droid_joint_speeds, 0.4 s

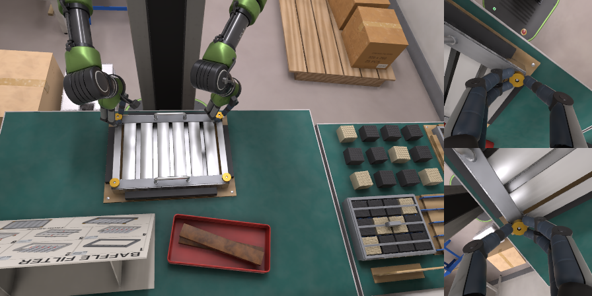R joints -10 -17 93 23 -109 36, 264 -150 53, 1 0 -100, 90 -43 1, 14, tips 0 -16 144, 12 15 146, -12 14 146. L joints -29 -18 94 -21 -110 -33, 261 161 54, 0 -1 -100, -48 88 -1, 14, tips 0 17 144, 12 -15 146, -12 -14 146. Torso joints 829. Base. Camera 787 3 877, -44 16 -88, 9 99 14

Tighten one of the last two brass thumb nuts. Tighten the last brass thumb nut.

[0.25, -0.31, 0.21, 0.54, 1.09, 1.34, 1.00, 0.000, -0.019, 0.015, 0.000, 0.014, 0.009, 0.000, 0.015, 0.010, -0.29, -0.30, 0.20, -0.59, 1.03, -1.35, 1.00, 0.000, 0.000, 0.000, 0.000, 0.000, 0.000, 0.000, 0.000, 0.000, 0.000, 0.000, 0.000, 0.000]
